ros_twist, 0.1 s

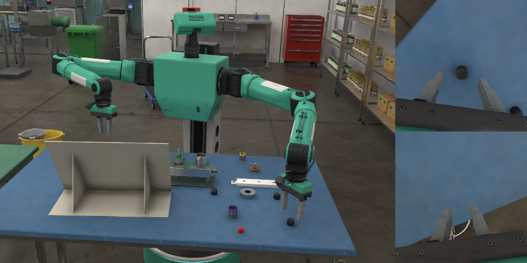R 422 -271 971, 0 1 -100, 0 -100 -1, 33. L 669 616 895, 0 0 -100, -58 -81 0, 63. Base. Camera 1953 747 1634, -88 -33 -34, -36 93 2

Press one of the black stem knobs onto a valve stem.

right_twist: {linear: {x: 0.000, y: 0.000, z: 0.000}, angular: {x: 0.00, y: 0.00, z: 0.00}}
right_gripper: {position: 0.033}
left_twist: {linear: {x: 0.000, y: 0.000, z: 0.000}, angular: {x: 0.00, y: 0.00, z: 0.00}}
left_gripper: {position: 0.063}
cmd_vel: {linear: {x: 0.000, y: 0.000}, angular: {z: 0.00}}
